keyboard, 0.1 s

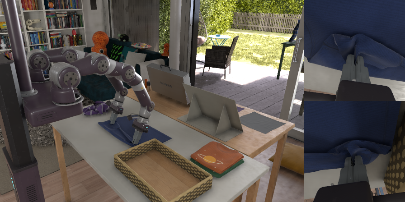R -98 764 1243, -32 90 -29, 64 -2 -77, 4. L -271 765 1499, -32 92 -20, 62 5 -78, 4. Base. Camera 1602, 0 38 93, 100 0 0

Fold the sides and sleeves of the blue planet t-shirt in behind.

R> d1 r1 w1 z19 L> d1 z20
